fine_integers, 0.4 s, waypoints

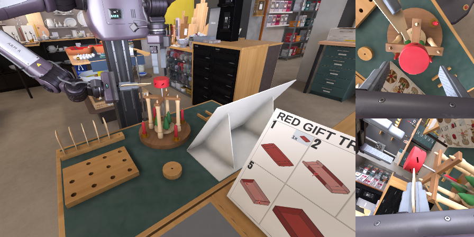R 370 -77 254, 12 99 -9, 56 -14 -82, 2. L 403 28 318, 0 0 -100, -70 71 -1, 84. Base. Camera 1029 -287 483, -73 46 -50, 54 84 -3
36993,-7650,25392,-16436,-4090,-5475,230,40332,2751,31843,-11922,29041,-85,8417,0,0,0

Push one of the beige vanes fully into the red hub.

36938,-7678,25388,-16457,-4072,-5466,34,40434,2595,27792,-13125,28540,8,8417,8,-5,2
